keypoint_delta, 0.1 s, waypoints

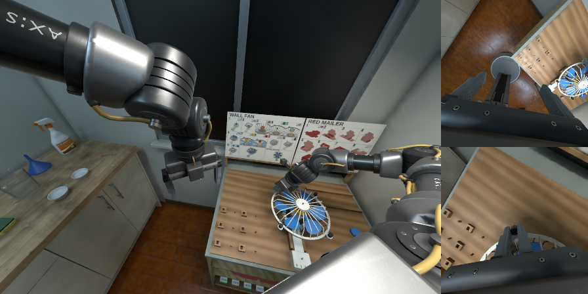R 291 637 461, -22 92 32, 83 0 56, 14. L -67 335 245, 0 100 0, 93 0 37, 110. Base. Head -22 39. Camera 1637, 0 63 78, 100 0 0

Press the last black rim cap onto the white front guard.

R501512498512501507489501492 L500500500 B500500500 E496502
